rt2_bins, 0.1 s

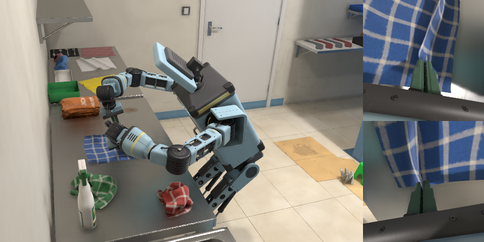R 521 -126 955, -25 -1 -97, 97 2 -25, 2. L 535 90 953, -19 -62 -76, -97 0 24, 3. Base. Camera 737 1601 1887, -28 -84 -46, -95 30 3

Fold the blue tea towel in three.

0 129 128 123 127 133 128 255 131 128 123 131 133 127 244 128 128 128
